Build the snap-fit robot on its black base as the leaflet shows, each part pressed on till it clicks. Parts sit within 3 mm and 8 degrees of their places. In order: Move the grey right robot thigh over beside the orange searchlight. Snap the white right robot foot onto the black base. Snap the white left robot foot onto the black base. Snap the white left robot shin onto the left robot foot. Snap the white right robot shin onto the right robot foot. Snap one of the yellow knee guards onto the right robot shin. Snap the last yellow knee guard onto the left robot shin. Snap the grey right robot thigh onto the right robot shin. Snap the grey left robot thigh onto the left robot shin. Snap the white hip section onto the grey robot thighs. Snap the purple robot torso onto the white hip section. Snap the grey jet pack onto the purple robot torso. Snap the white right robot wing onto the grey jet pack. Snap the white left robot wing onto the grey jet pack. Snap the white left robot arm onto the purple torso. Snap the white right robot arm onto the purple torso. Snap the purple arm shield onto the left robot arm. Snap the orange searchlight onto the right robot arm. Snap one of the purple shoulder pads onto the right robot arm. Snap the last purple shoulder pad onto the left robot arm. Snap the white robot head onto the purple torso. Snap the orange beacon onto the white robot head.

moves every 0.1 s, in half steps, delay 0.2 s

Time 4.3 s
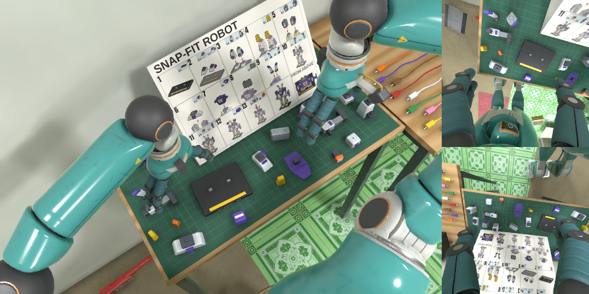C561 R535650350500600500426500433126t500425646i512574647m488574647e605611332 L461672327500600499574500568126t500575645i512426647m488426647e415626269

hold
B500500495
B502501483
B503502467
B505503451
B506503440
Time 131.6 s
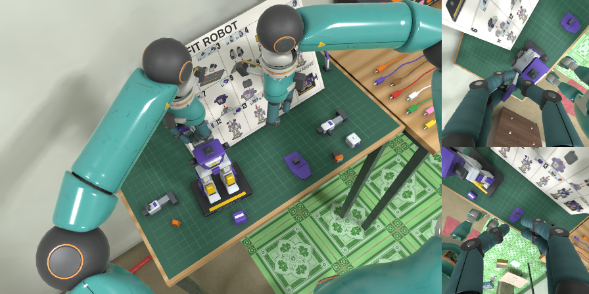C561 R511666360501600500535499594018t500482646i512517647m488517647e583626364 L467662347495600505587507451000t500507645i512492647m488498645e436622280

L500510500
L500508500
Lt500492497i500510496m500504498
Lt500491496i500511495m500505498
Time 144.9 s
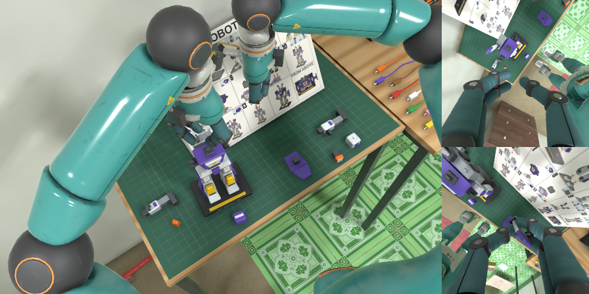C561 R501655367500600507523493597000t500494644i512508646m488502644e574620362 L478632329494600505587507451013t500515646i512485647m488486647e437607275

R500454500e501454482 L502454498e512458491
R500458500e501456480 L500460500e516460489
R500466500t500508497i500488495e501462480 L498466500e513464487
R500472500e499468478 L498470502e516470489
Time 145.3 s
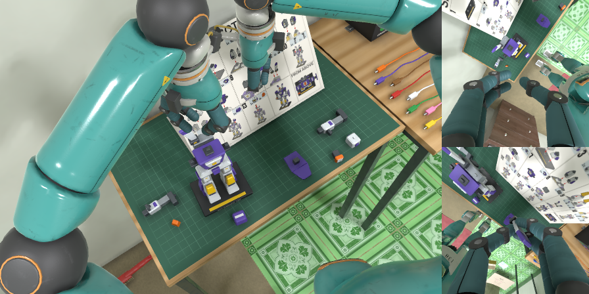C561 R501644366500600507523493597000t500494644i512508646m488502644e573610359 L478622329493600506587508451013t500515646i512485647m488486647e440598274

R498476502e499468472 L498474504498500500500e519470487
R498492504498498498500e497474470 L496490506498500498500e519478485
R498512504e493496484 L496510506496500498500e510498496
R498514504498500498500 L496512506
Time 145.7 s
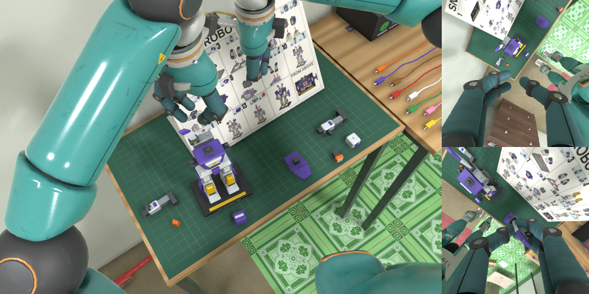C561 R501638366500600507522494597000t500493645i512508646m488502644e573602354 L478615330494600505587508451013t500515646i512485647m488486647e444590271

L496508504
hold
R500490496
L502494496t500504500i500496500m500496500
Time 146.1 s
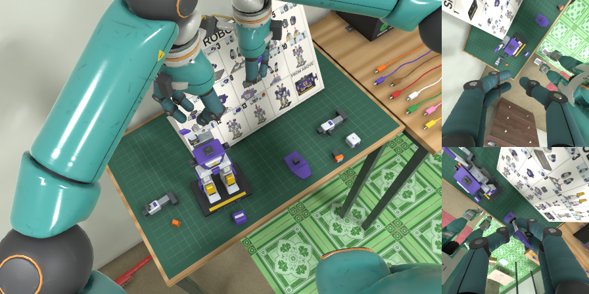C561 R501641368502600505522495597000t500493645i512508646m488502644e572603352 L477618331495600503587506451013t500515646i512485647m488486647e445591271

L498490490500498500500t500509500i500492500m500491500e495488488
L495488482502490498500i500492500m500492500e489476474
L493504474502464498500e484462455
R498496496 L493524468504438496500e483450443
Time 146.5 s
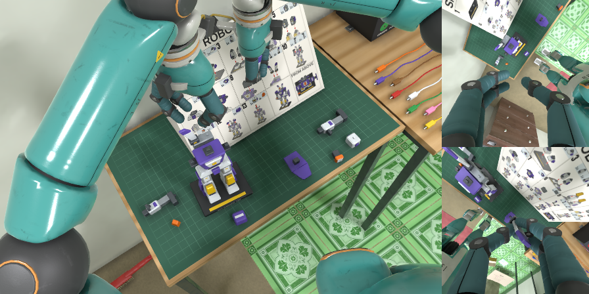C561 R501641367501600505522495597000t500493645i512508646m488502644e572602352 L477616329495600503588506452022t500520646i512481647m488481647e445589270

R479510485e488490493 L493534468504424496500e484460447
R457526474e469492489 L493536474502420494500e484484463
R432534459500500502500 L491532478502420494500
R416544448 L493528478502418496500
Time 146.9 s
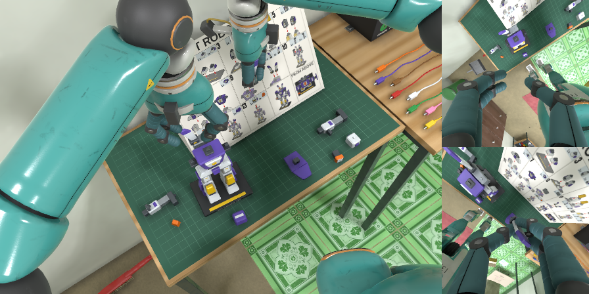C561 R498642365501600505522495597000t500493645i512508646m488502644e571601351 L475622323495600503600505496030t500524646i512477647m488477647e441581259

R418548448 L495528478502418496500
R432548457502500502500 L495528478502420496500
R455546472 L495530478500420496500e491492476
R475538487 L493530478500420498500
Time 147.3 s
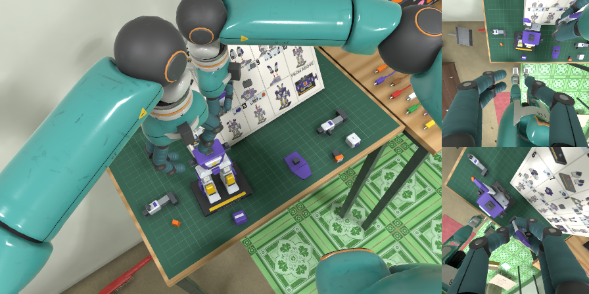C561 R481652355501600505522495597000t500493645i512508646m488502644e557604346 L474628318497600502584501554030t500524646i512477647m488477647e437581254

R492522496 L495530478500422498500
L493532478500424496500
R500500500 L493532478500434498500
L495528480500450498500
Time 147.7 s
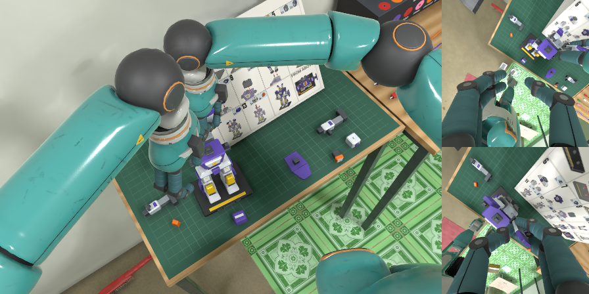C561 R476659352500600506522494597000t500493645i512508646m488502644e551608344 L473635313498600501539500592030t500524646i512477647m488477647e435580249

L497516488500472498500
L498506496500490500500
hold
hold
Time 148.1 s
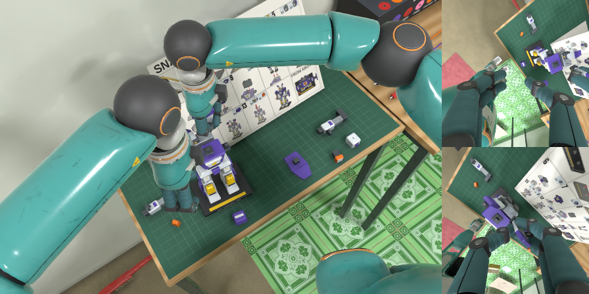C561 R476659352500600506522494597000t500493645i512508646m488502644e551608344 L471640310500600500509500600030t500524646i512477647m488477647e433580246

R498506498500508506500
R496512496501514512500
R496514496500514510500
R496510498500508506500
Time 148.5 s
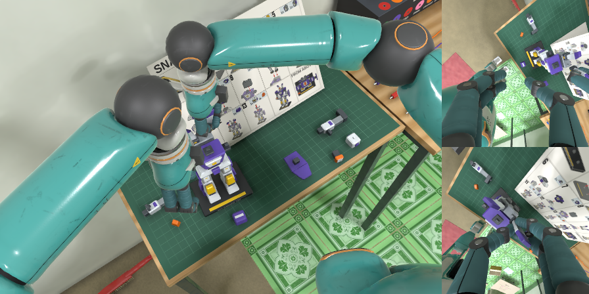C561 R476660352497600506526495596000t500493645i512508646m488502644e552609345 L471640310499600500509500600030t500524646i512477647m488477647e433580246

R498512498500504504500
R500512500
R500512500
R500510500
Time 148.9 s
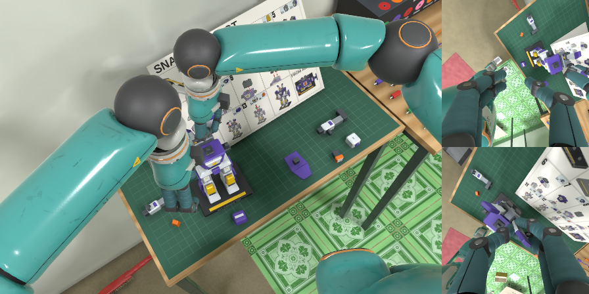C561 R475663351493600507531496595000t500493645i512508646m488502644e554610347 L471640310499600500509500600030t500524646i512477647m488477647e433580246

hold
R500502500
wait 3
R500512500t500512494i500484492m500492496
R500520502t500513493
R502526502500500498500i500483492 L500500500
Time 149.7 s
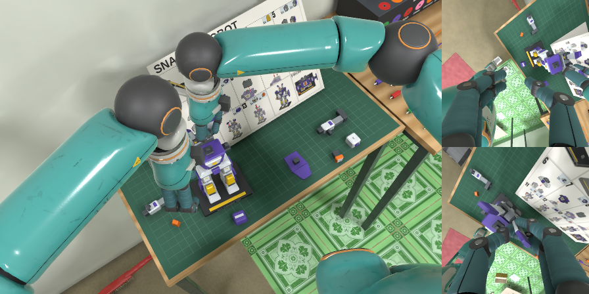C561 R475664351493600507531496595000t500494645i512508646m488502644e555611347 L471640310499600500509500600030t500524646i512477647m488477647e433580246

R502530502t500512494m500492496
R502532504t500515492i500486494
R502532504
R502532502
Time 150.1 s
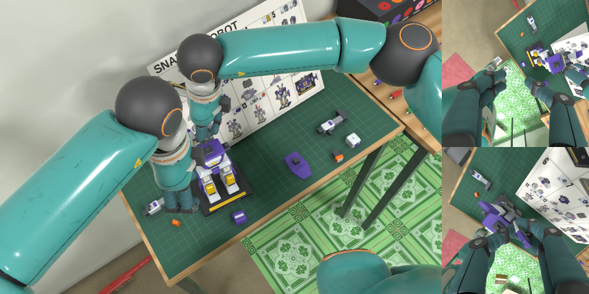C561 R475665351492599507531496595000t500495644i512508646m488501644e555612347 L472640310499600500509500600030t500524646i512477647m488477647e433580246

hold
hold
R502516502t500510495i500489496m500494497
R502504500t500504498i500496499m500498499
R500502502t500499500i500501500m500501500
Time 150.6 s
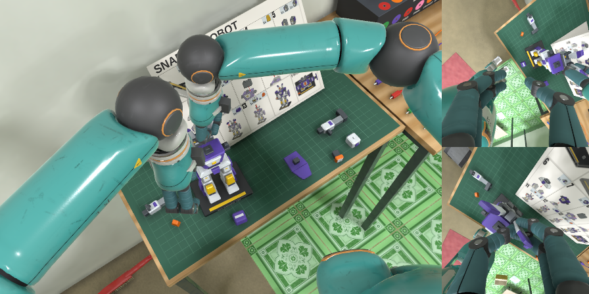C561 R475665351491599507531496595000t500495643i512509645m488501644e555612347 L472641310499600500509500600030t500524646i512477647m488477647e433580246

Rt500498500i500502500m500502500
R502502500t500497500i500504500m500503500
R502498500t500496500i500505500m500504500
R510484504t500485502i500515501m500517502
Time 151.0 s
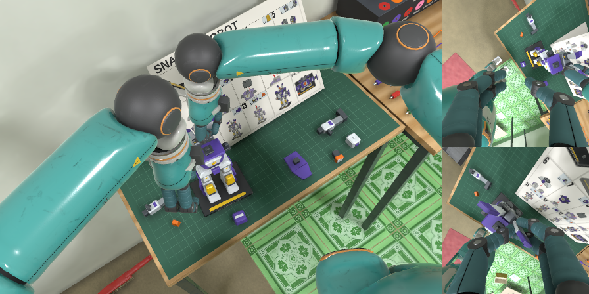C561 R475665351493600507531496595000t500494643i512510646m488502644e554612347 L471640310499600500509500600030t500524646i512477647m488477647e433580246

R522472507500502500500t500478502i500518501m500522502
R551484520498514502500t500482502i500513501m500520502
R580508532494530502500t500490500
R592532540490548502500t500497500
